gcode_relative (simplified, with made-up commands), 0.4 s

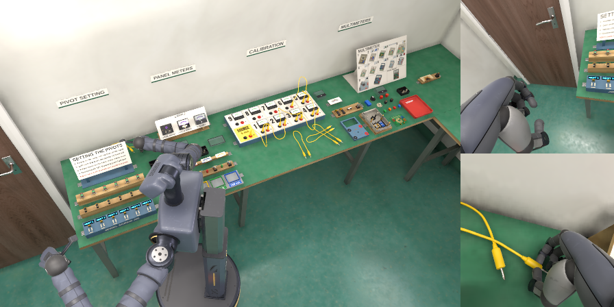R 405 -604 -5, 8 0 -100, 6 -100 0, 0, tips 18 36 105, 19 56 107, 6 44 68, -9 40 60, -21 40 54. L 468 246 372, -8 -19 -98, -93 38 0, 11, tips 17 -28 106, 17 -65 107, 6 -43 74, -10 -40 66, -21 -39 60. Base. Camera -222 745 1851, 4 -59 -80, -100 -10 2

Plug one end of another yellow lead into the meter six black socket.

T1 G91 G1 X-0.4 Y-0.4 Z9.1 A0.0 B0.0 C0.0 S0.1
T1 M100 (middle) 0.0 0.0 -1.4
T1 M100 (ring) -0.9 0.9 -1.0
T1 M100 (little) -0.5 0.9 -2.3
